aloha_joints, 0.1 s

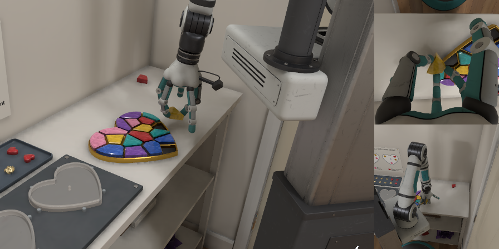R joints -39 40 132 55 5 -101, 338 250 54, 3 10 -99, 7 99 11, 34, tips 0 -24 147, 94 -30 143, 15 21 147, -15 21 146, -101 -33 139. Torso joints 789. Base. Camera -563 519 535, 83 -29 -48, -26 -96 12
[-0.687, 0.700, 2.307, 0.962, 0.080, -1.771, 0.22, 0.000, -0.024, 0.147, 0.094, -0.030, 0.143, 0.015, 0.021, 0.147, -0.015, 0.021, 0.146, -0.101, -0.033, 0.139, 0.789, 0.000, 0.000, 0.000]

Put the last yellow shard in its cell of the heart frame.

[-0.719, 0.706, 2.313, 1.448, 0.080, -2.154, 0.12, 0.000, -0.017, 0.144, 0.094, -0.030, 0.143, 0.011, 0.014, 0.144, -0.013, 0.017, 0.144, -0.103, -0.033, 0.138, 0.789, 0.000, 0.000, 0.000]
